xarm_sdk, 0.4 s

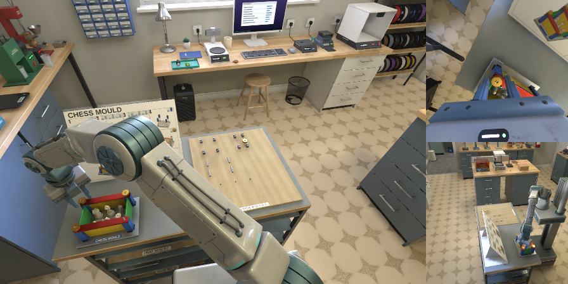R 434 530 100, 1 1 -100, 66 -75 0, 35. Base. Camera 4 138 748, 70 -10 -71, -15 -99 0
arm.set_servo_cartesian([433.7, 529.5, 100.2, 180.0, -0.5, 41.3])
arm.set_gripper_position(268)
base.move(0.0, 0.0, 0.0)

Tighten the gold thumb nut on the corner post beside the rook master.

arm.set_servo_cartesian([434.4, 529.2, 99.7, 179.8, -0.1, 95.6])
base.move(-0.1, 0.1, 0.0)
